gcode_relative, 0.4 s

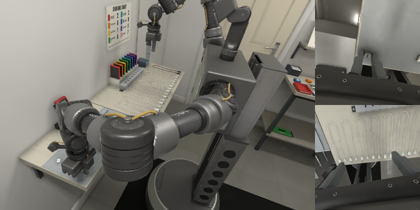R 421 -179 277, 0 0 -100, 0 -100 0, 110. L 479 467 16, 0 0 -100, -13 -99 0, 20. Base. Camera 208 790 645, 10 -80 -59, -97 -22 14

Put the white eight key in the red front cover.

T2 G91 G1 X0.0 Y-1.3 Z1.5 A0.0 B0.0 C0.0 S11.4
